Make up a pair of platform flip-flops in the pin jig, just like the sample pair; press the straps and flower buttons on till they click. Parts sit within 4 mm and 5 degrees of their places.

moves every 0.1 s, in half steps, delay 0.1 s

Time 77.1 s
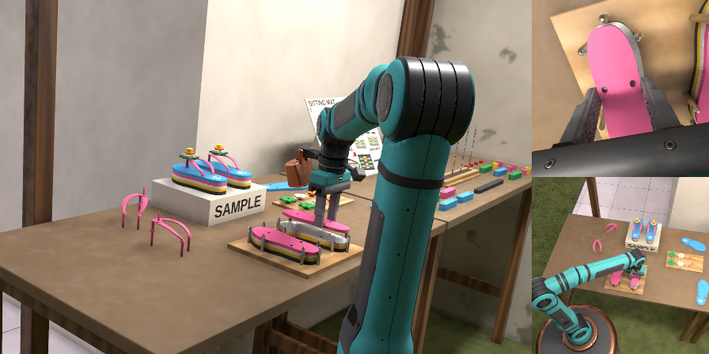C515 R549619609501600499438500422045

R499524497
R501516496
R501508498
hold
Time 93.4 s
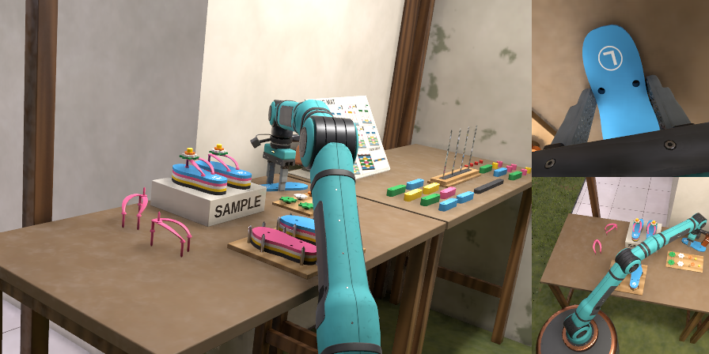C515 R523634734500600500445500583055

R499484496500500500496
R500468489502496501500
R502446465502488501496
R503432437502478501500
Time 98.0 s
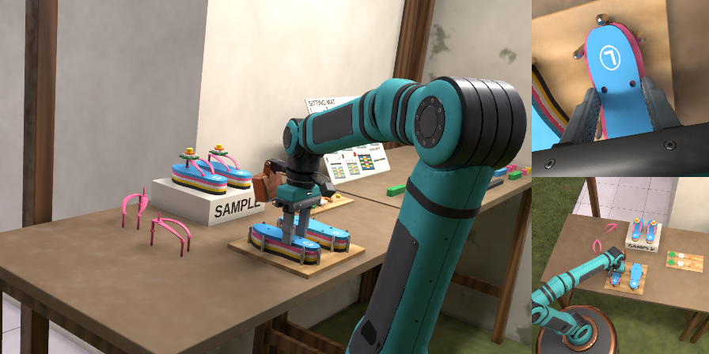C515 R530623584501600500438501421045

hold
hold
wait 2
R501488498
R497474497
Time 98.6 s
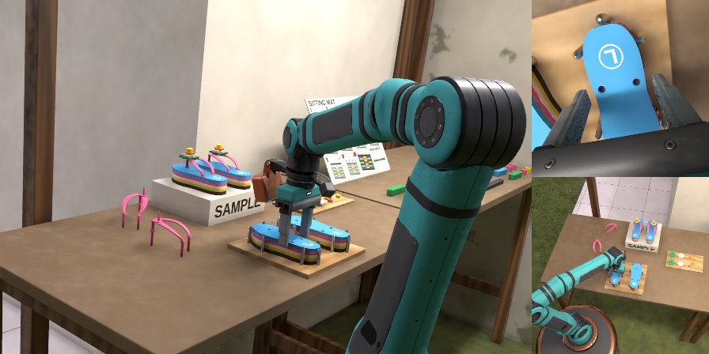C515 R530623584501600500438500421068

R478454496500496500500
R453442494500492500503
R422442493500486500500
R400452489499482502500
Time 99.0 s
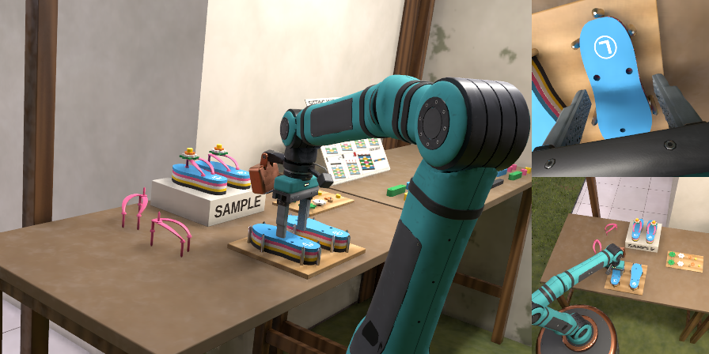C515 R525615584501600500440501420071

R385466488499480502500
R379474488499480502505
R377480487499480502500
R375484487499478502500
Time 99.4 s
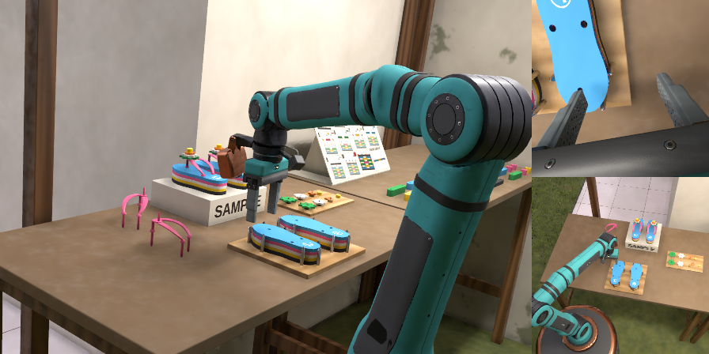C515 R508610582501600500449501414076

R375490487499478502500
R375494487499478502500
R379500488499478502500
R385506488499480502500
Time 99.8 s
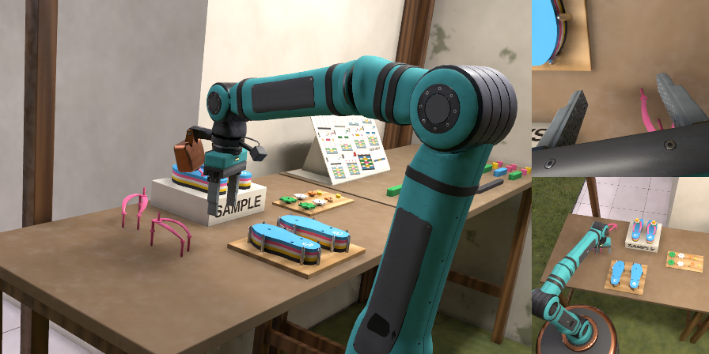C515 R486607580501600500461501408076

R405510491499484502500
R428512493499488502500
R455510494499492502500
R474508495
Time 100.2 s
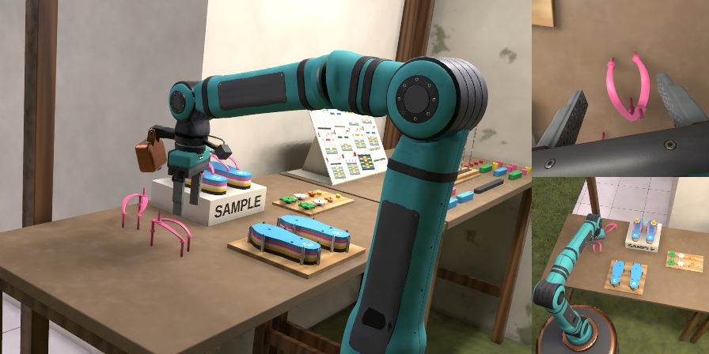C515 R467609578501600500472501404076

R490504498499498502500
hold
hold
R501498498
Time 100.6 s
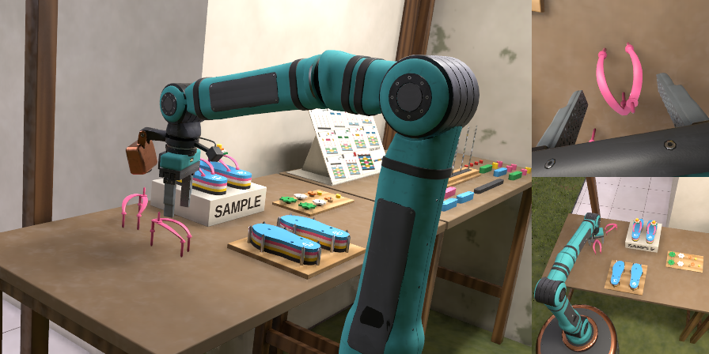C515 R465610578500600500473500404076

hold
R501500498
R503508499
R502520501
R502538501
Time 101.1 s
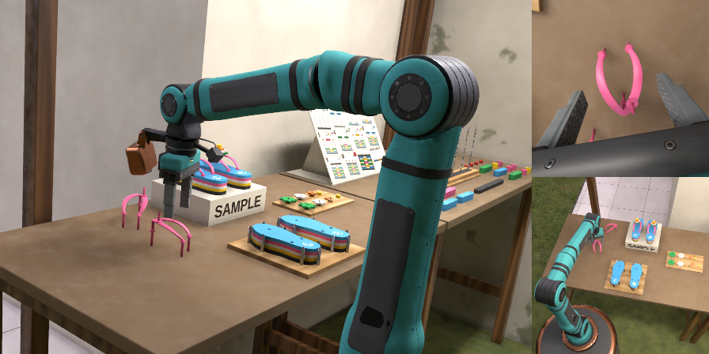C515 R465611578500600500473500404076

R502550501
R503548499
R503538499
R503522499
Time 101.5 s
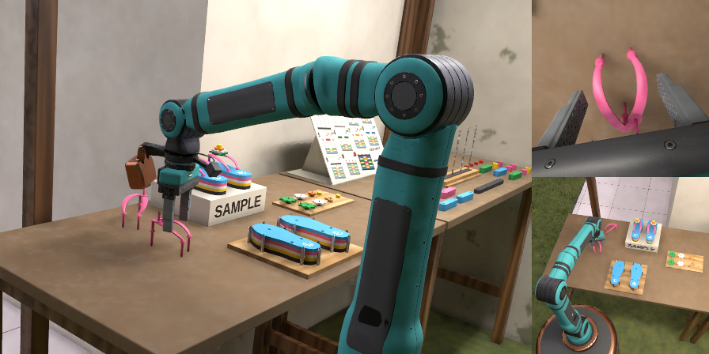C515 R465620578500600500473500404076

R501512498
R501506498
hold
hold
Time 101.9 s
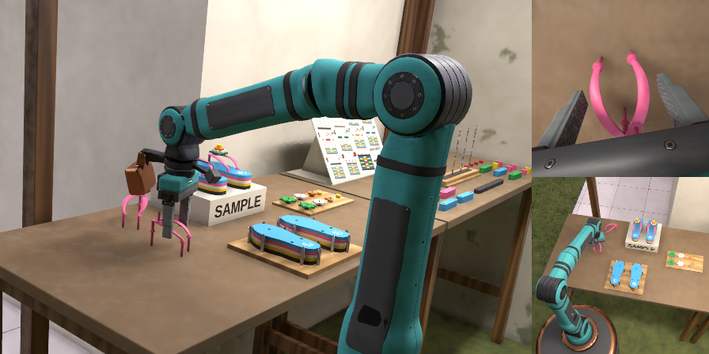C515 R465622578500600500473500404076

R502498501500500500460
R502498501500500500460
R503498499500500500460
R501498498500500500490
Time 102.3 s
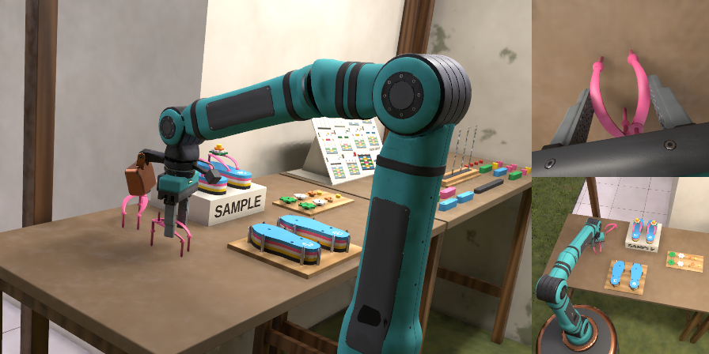C515 R465622578500600500473500404057

R501498498500500500490
R500498500500500500490
R503498499
R503498499
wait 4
R504484499
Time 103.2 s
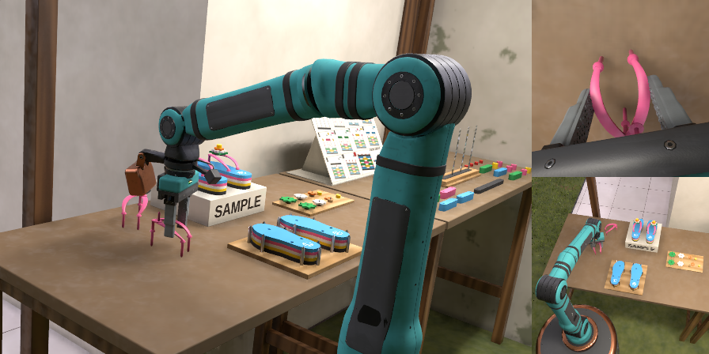C515 R465622578500600500473500404057

R511468500502502501500
R535448504502506501500
R564436506500512500500
R596432511500518500500
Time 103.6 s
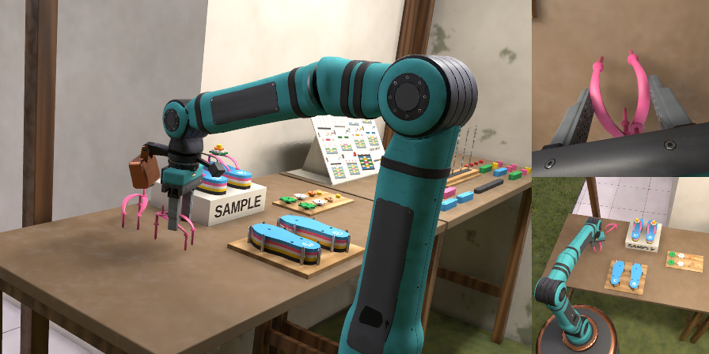C515 R468617579500600500471500404057

R614438514500520500500
R626450516500522500500
R630460517501522498500
R634470519501524498500
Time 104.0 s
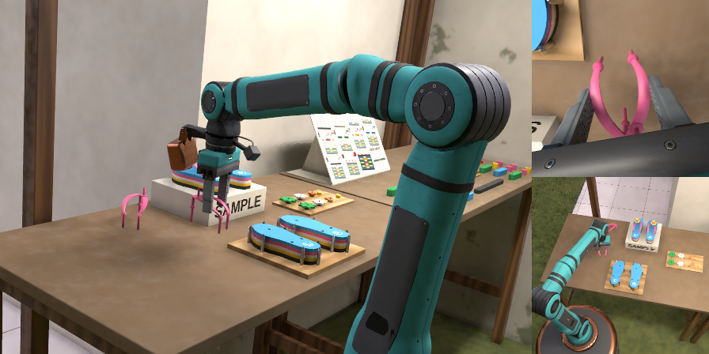C515 R490606582499600500458499409057

R634478517501524498500
R636488517501524498500
R631498515501522498500
R612508515501520498500
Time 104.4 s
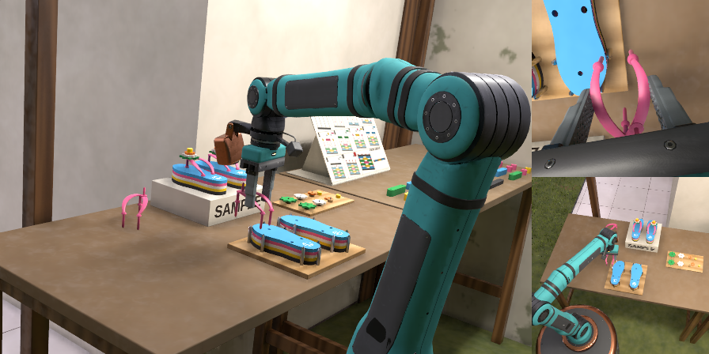C515 R510603585499600500447499415057

R588514510499514497500
R557514508499510496500
R535512504
R516506502501502498500
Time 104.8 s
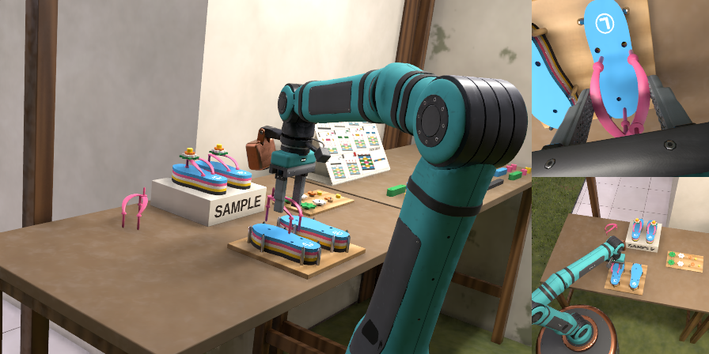C515 R525606587499600499439499420057

hold
hold
hold
R501506498500502500500
R501512498
